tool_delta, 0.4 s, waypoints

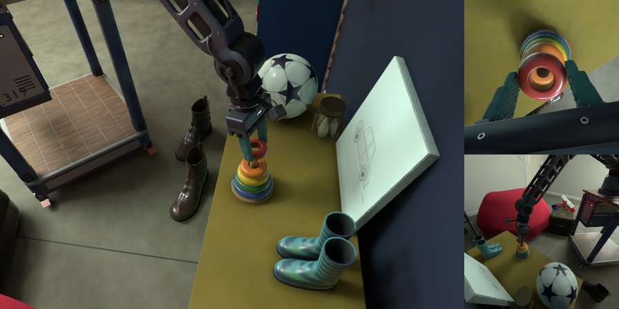R 52 550 503, 17 98 -11, -55 0 -83, 56. Camera 1187, -1 75 66, 100 1 0

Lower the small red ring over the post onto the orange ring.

R495500520500500500485
